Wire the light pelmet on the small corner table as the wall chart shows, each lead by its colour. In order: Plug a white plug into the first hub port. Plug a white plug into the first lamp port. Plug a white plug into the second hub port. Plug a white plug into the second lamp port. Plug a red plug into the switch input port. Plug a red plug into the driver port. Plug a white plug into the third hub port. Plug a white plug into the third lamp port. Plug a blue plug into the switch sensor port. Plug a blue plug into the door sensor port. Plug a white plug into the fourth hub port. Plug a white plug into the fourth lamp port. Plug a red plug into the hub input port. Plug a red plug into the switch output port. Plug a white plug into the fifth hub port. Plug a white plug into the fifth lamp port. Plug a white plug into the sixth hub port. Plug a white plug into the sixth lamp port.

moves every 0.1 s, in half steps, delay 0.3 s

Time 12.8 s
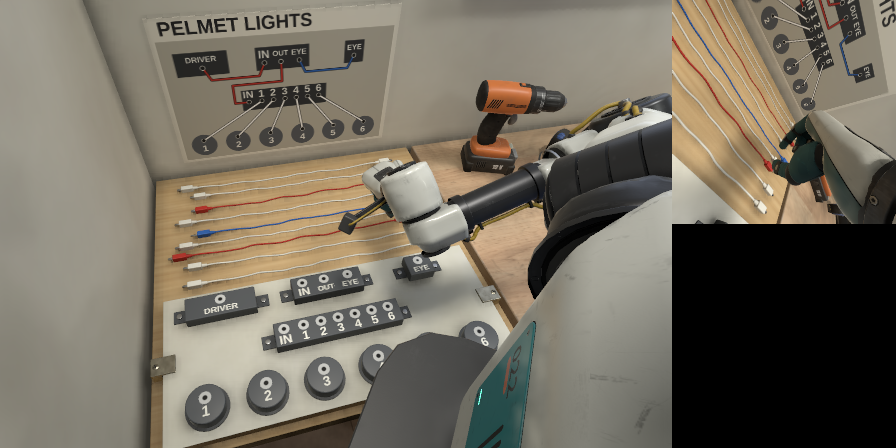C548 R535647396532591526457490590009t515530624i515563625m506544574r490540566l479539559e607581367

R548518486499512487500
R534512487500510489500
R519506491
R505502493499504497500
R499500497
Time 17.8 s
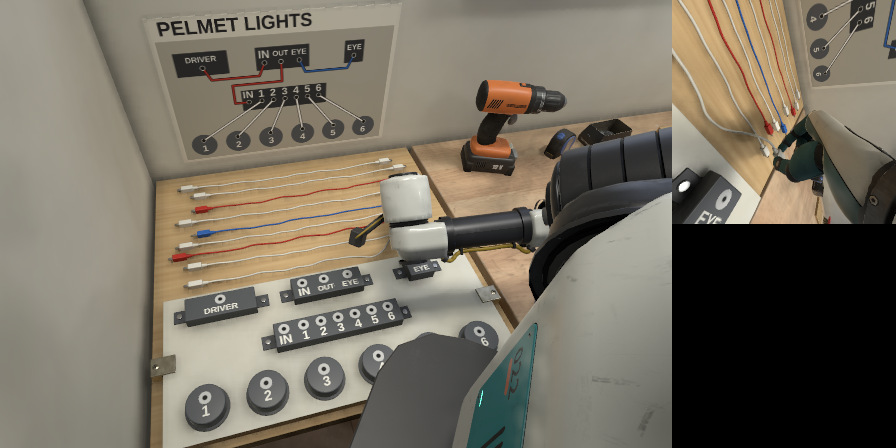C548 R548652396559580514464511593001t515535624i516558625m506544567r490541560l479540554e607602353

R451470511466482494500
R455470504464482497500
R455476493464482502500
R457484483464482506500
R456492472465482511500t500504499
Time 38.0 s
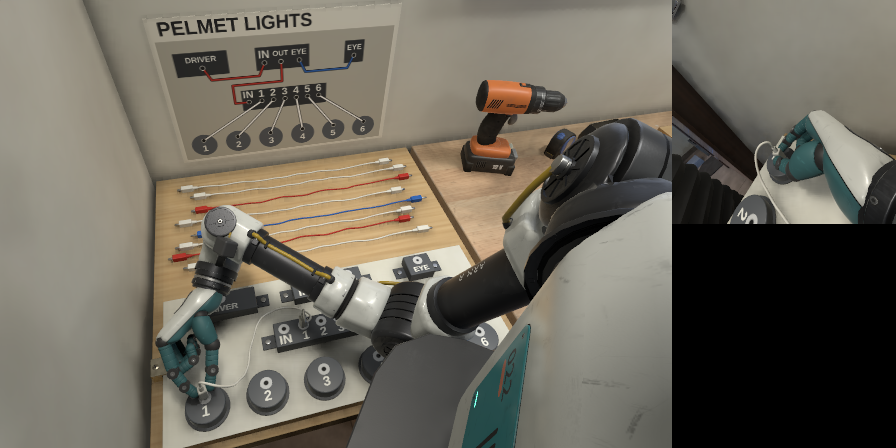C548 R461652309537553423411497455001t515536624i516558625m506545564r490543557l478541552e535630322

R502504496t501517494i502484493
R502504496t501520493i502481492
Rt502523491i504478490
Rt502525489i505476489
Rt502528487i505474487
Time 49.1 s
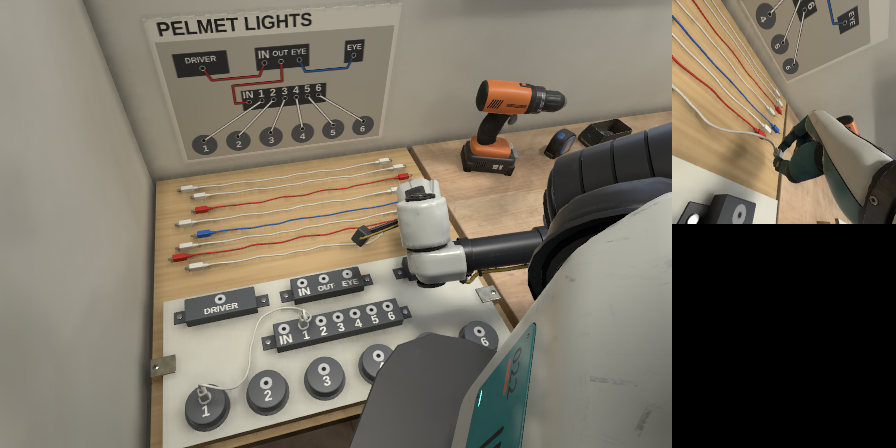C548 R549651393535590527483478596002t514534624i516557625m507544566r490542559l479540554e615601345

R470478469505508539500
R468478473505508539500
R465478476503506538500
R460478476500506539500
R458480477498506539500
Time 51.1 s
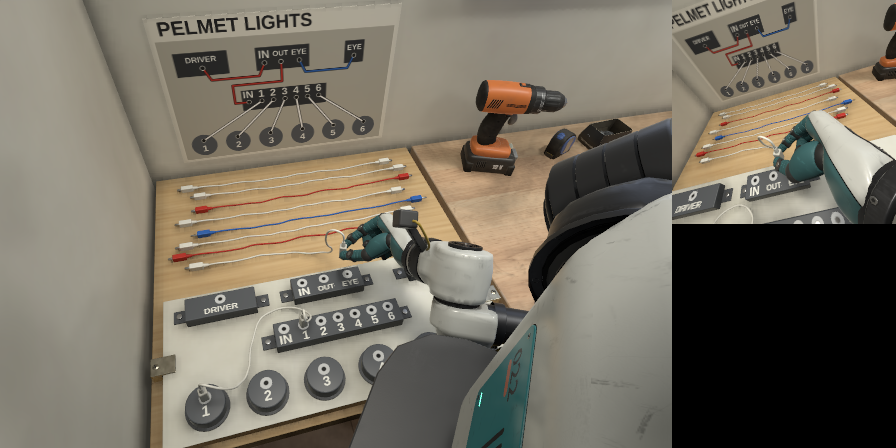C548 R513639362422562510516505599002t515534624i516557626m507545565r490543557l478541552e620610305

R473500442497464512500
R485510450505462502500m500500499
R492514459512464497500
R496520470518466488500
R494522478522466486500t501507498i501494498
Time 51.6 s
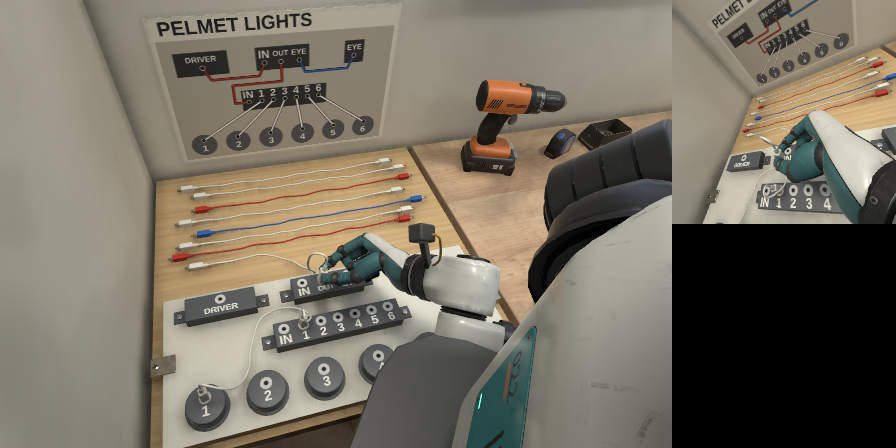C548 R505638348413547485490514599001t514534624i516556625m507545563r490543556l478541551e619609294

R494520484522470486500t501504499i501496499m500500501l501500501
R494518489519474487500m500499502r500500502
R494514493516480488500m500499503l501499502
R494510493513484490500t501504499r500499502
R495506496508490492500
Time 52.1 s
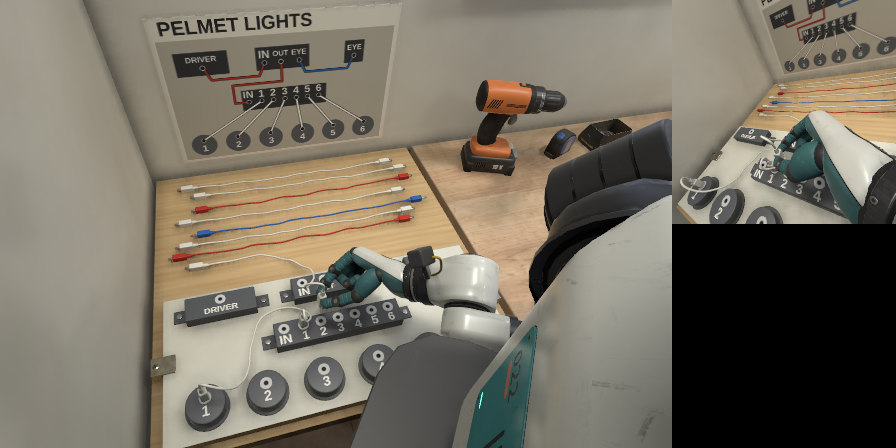C548 R505643342424558470464500593002t514534624i516557625m507545563r490543556l478541552e622607298

R495504496504494495500
hold
hold
hold
hold
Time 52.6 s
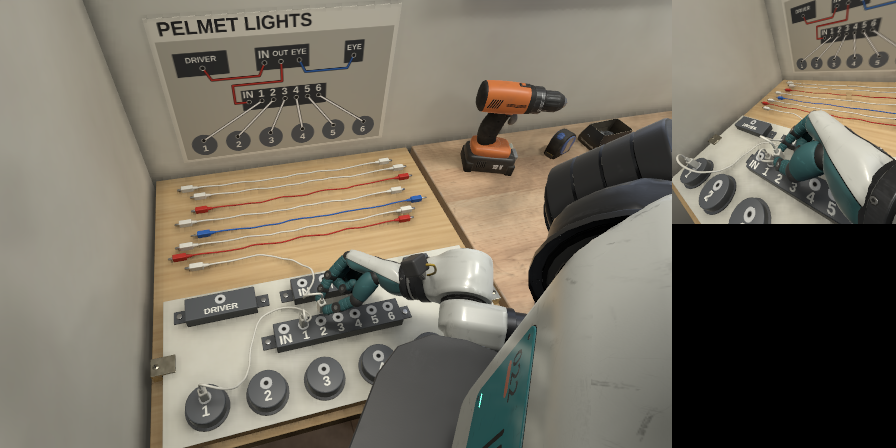C548 R505646341432565468454495589002t514534624i516557625m507544566r490542559l478540553e622607302

hold
hold
R497498497
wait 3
R495510496498500499500
R495522496496500498500
R495528496
R497524497
R497518497
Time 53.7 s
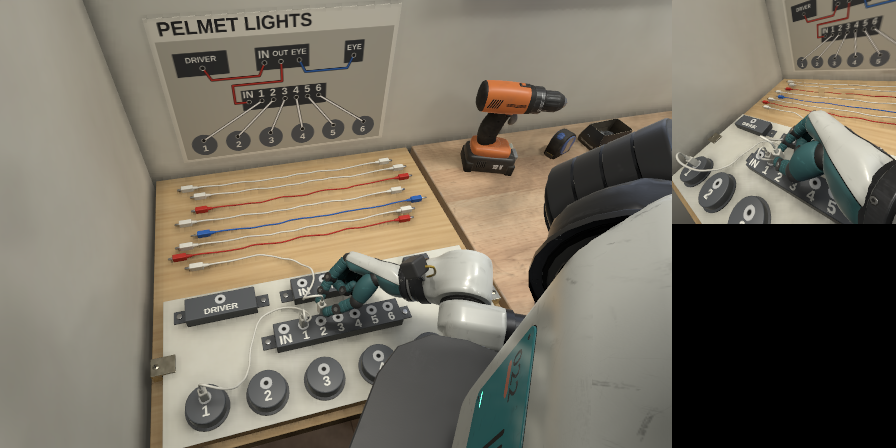C548 R505648341432565467454496589002t514534624i516557625m507544566r490542559l478540553e621608302

R496510498
R496504498
R496502498498500499500
Rt500505498
Rt501507498i501494498
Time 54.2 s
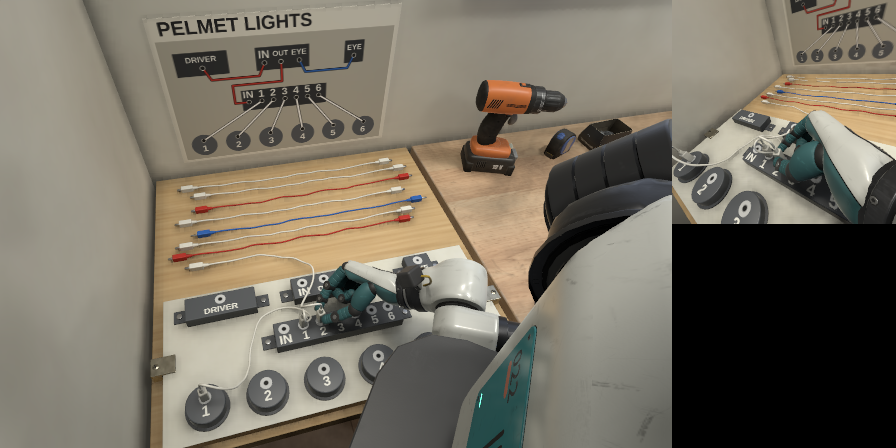C548 R505652340432565467454497589002t515534624i516557625m507544566r490542559l478540553e619610300

Rt501508498i501492498m500500499r500501499l500501499
Rt502514495i502486494
Rt503523490i504477489
R499500497t503527488i505473487m500501499r500500499
R499502497t502520492i503481492m500501498r500501498l500500499
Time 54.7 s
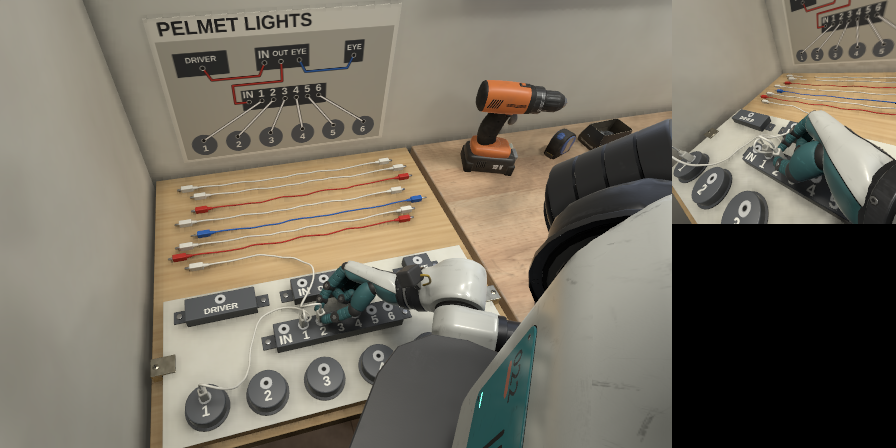C548 R505653340432565466454498589001t515535624i517557626m507544565r490542558l478541553e619610300

R497504497t501511496i502489496
R497506497t502514495i503485494l500501499
R497506497t502517494i503482493
Rt502520492i503480491
Rt502523491i504477490
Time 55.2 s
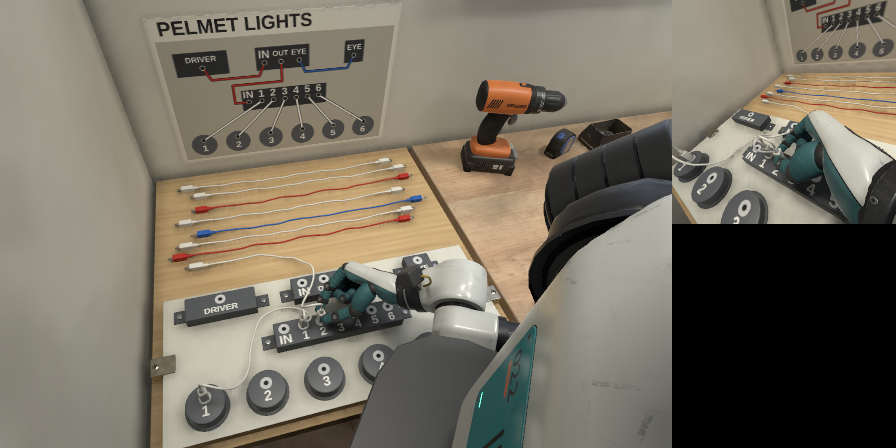C548 R505653340432565466454498589001t515535623i516556625m507545563r490543556l478541551e619610300

Rt503526489i503475487
Rt503527488i500474486
hold
R496504498t505527488i504474487
R497508501
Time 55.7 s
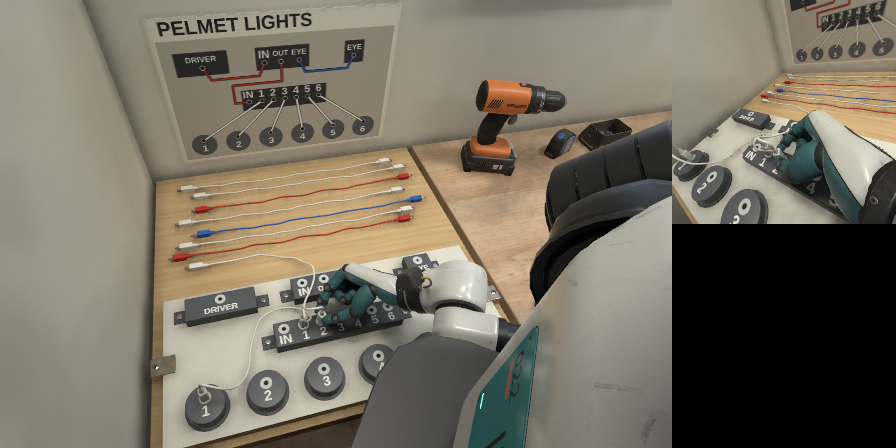C548 R505653340432565466454498589000t514535623i518556625m507545563r490543556l478542551e619610299

R497512501
R498516499
R497518497
R500518496
R500520496
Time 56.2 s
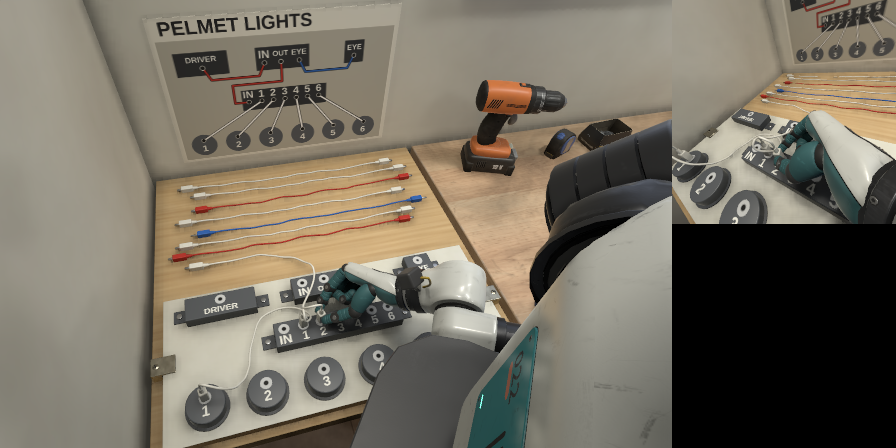C548 R505654340431564466454497589000t515535623i516556625m507545563r490543556l478542551e619610300

hold
Rt502526489i505473486
hold
hold
R497506497t501513495i502485494
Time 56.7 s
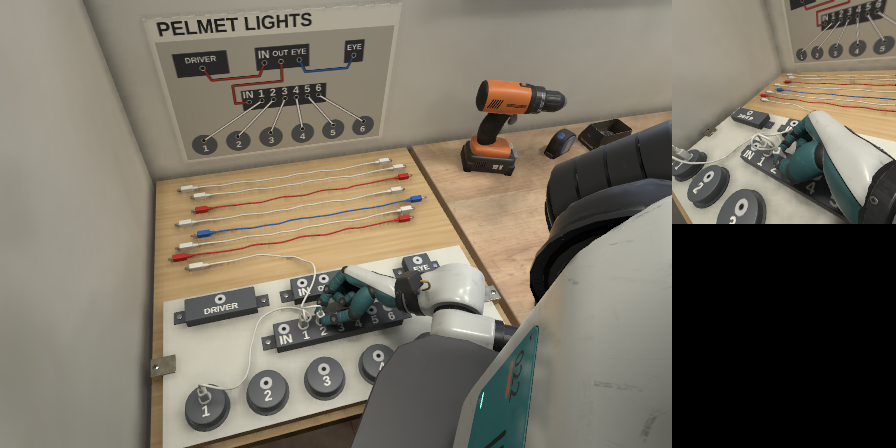C548 R505655340431564466454497589000t516536623i516556625m507545563r490543556l478542551e619610299

R496502498t500499500i499500500
R496500498t500498500i500502500
R497498497t500496500i500503500
Rt500496500i500503500
R497496497t500497500
Rt500499500i499503500m500500501
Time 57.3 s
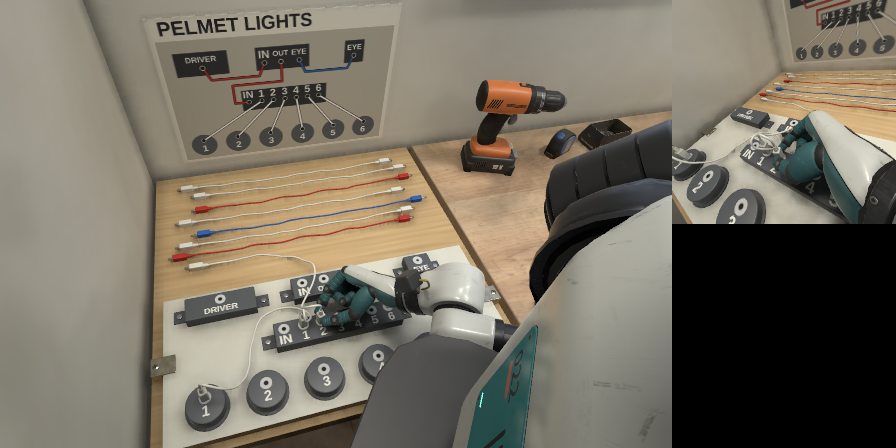C548 R505655340432565466454498589003t516534623i516558626m507545563r490543556l478542551e619610299

Rt499500501m500501503r500500503l500500503
Rt499499501i499502500m499499507r500498506l500499504
R499490502501502498500m499499504r500496505l501497506
R508478506502504495500m500498505r500498505l501499503
R515456506508504497500m500499504r500499504
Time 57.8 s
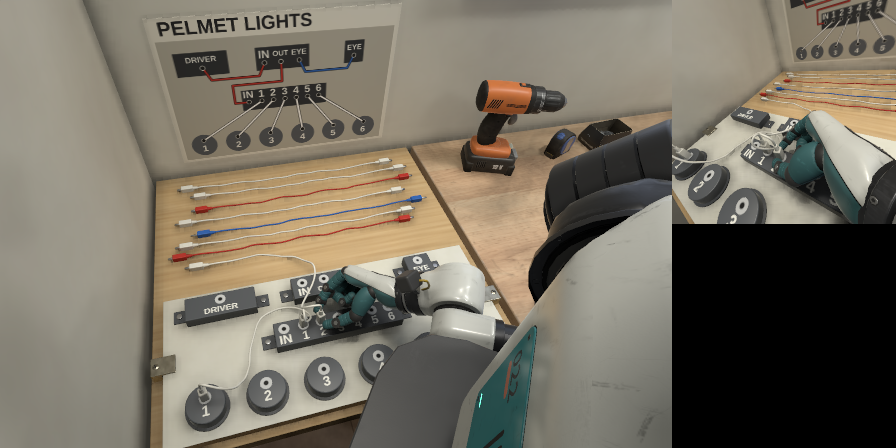C548 R505655340432565466454498589009t516531623i516563626m507545564r490543557l478542552e619610299

R514430504514504504500m500499504r500500502l500500502
R488422508521504507500m500500502r500500502
R448438523525504507500m500501502
R411460537525500502500
R391472539521494498500l501499501
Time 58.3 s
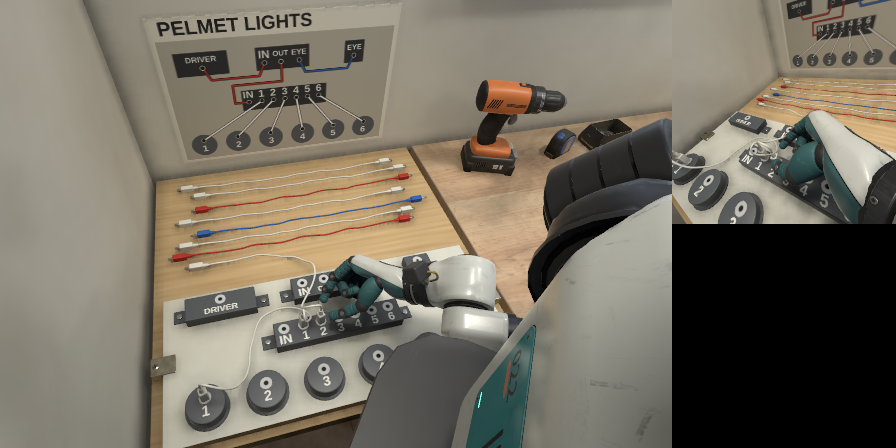C548 R508647342432567471456494590009t515530624i515564626m506543572r490540565l478540557e623605302

R387472533516486494500
R388466525515478491500
R403460521517472492500
R420460522520468494500
R442466527521466496500
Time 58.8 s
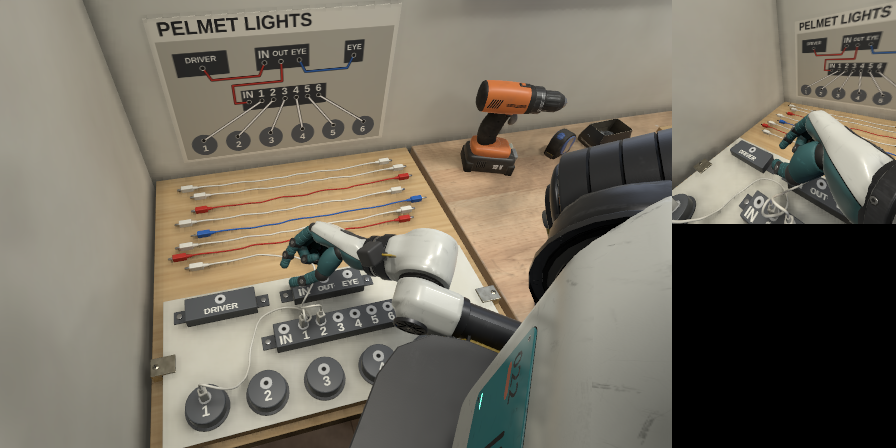C548 R488637350432570482454477586009t515530624i515564626m507544574r490540566l479539559e602623302

R460470531521466496500
R471474531523466497500
R475474526522466499500
R480476522522466501500
R482478516520466500500
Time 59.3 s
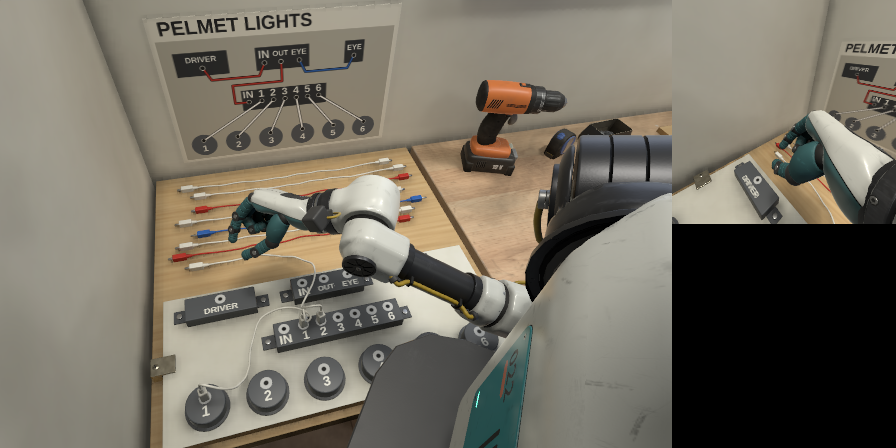C548 R470629357441577477432468565009t515530624i515564626m506544574r490540566l479539560e586628326

R485484513520466500500
R486488511522466501500
R487492510523466502500
R486494507525468502500
R487500505524468504500
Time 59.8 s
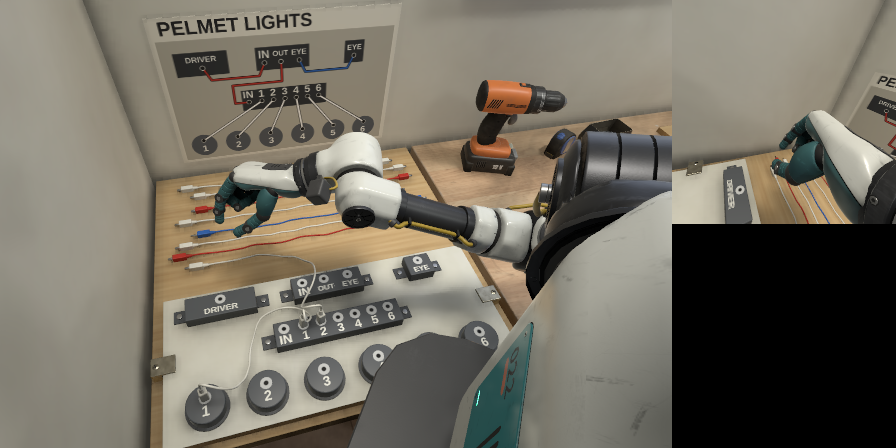C548 R466624363449582475416459535009t515530624i515564626m506544574r490540566l479539560e587616351

R486504502524468504500
R487506501524468504500
R485508500524468504500
R485512500524468506500
R483514499523466508500
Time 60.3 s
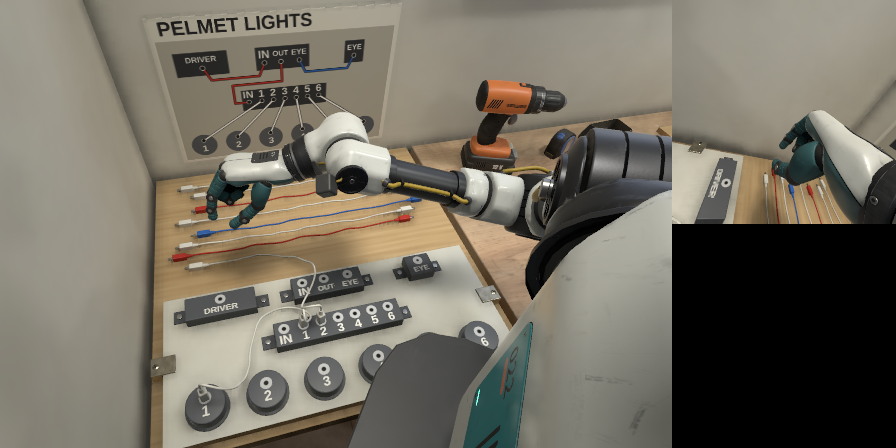C548 R463624365454586479412453502009t515530624i515564626m506544574r490540566l479539560e584609361

R483516499525466509500
R482518501525466509500
R482520501523468508500
R483520503523468508500
R483520503522466510500
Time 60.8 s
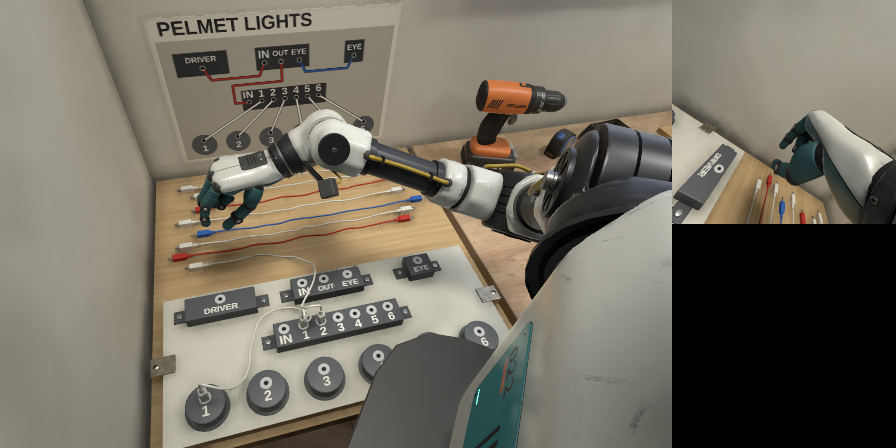C548 R460628366454587484419451467009t515530624i515564626m506544574r490540566l479539560e576611362

R483522503522466510500
R483524503521466512500
R485524504521468512500
R485524504521468512500
R485524504521466512500
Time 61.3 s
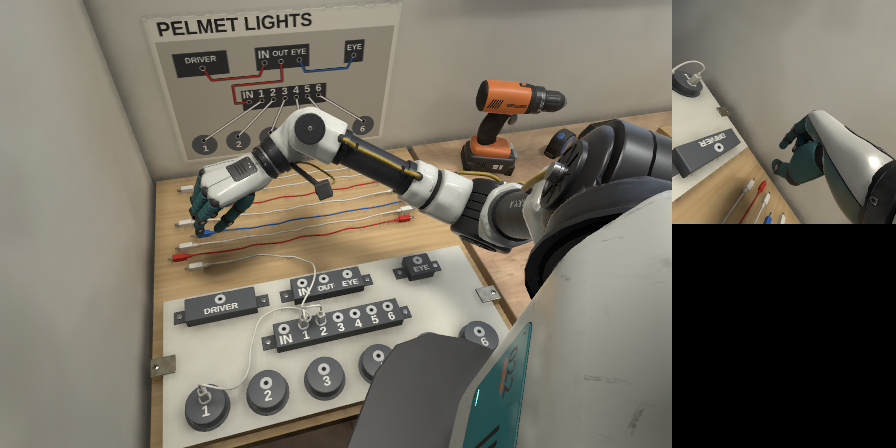C548 R456634367451586487437455437009t515530624i515564626m506544574r490540566l479539560e565615360

R485524504519466511500
R486526507519466511500
R487526505519466511500
R489524506519466511500
R489524506519466511500
